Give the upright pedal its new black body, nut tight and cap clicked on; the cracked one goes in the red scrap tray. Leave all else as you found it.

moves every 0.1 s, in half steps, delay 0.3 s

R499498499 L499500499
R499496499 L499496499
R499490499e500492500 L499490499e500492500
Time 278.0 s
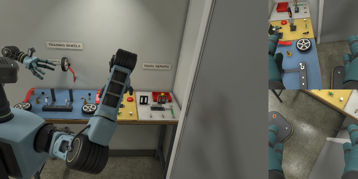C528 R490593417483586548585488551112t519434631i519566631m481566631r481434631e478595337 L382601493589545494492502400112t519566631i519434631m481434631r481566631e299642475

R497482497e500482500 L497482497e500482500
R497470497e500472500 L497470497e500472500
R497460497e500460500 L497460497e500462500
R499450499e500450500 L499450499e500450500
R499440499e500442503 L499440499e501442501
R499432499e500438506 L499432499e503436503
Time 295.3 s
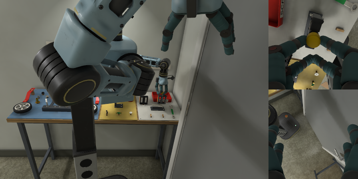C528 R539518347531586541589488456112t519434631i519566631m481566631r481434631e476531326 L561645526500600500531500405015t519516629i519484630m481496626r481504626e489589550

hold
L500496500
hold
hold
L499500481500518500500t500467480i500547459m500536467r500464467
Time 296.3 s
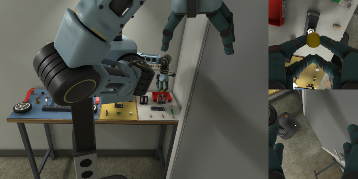C528 R539518347531586541589488456112t519434631i519566631m481566631r481434631e476531326 L561640522500600500520500402016t519516629i519484630m481495626r481505626e491588550

L512636455499632498500t500483493i500528485m500518490r500482490
L512634465499620498500i500527486m500517490r500483490
L509608474499590498500t500484494i500526487m500516491r500484491
L506582484499560498500
L501558492499532498500i500525487m500515491r500485491
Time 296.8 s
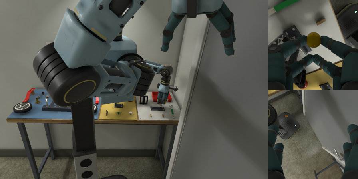C528 R539518347531586541589488456112t519434631i519566631m481566631r481434631e476531326 L564660510500600500440500420017t519517630i519484630m481495627r481505627e497594544

L499544496t500488496i500519492m500512494r500489494
L497532500t500496499i500507498m500504498r500496498
L498522501502502499500t500501500i500499500m500499500r500501500
L498512501t500503500i500497500m500497500r500503500
L498506501t500505500i500495500m500495500r500505500
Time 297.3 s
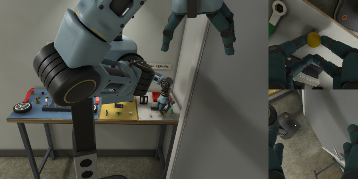C528 R539518347531586541589488456112t519434631i519566631m481566631r481434631e476531326 L565674507500600500417500445017t519517630i519484630m481495627r481506627e500597540

Lt500507500i500493500m500487502r500513502
Lt500505501m500486503r500514503
Lt500501501i500497501m500488503r500512503
hold
Lt500499500m500496501r500504501
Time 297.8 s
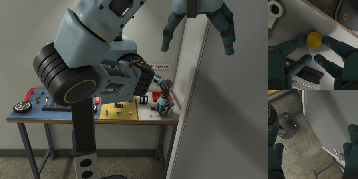C528 R539518347531586541589488456112t519434631i519566631m481566631r481434631e476531326 L565677507500600500416500445031t519524630i519478630m481486629r481514629e500598539

hold
hold
L498500501m500499500
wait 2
L497478500
L497450500t500499500i500502500m500501500r500499500e492490513
L498410501500508500500t500495499i500509498m500508498r500492498
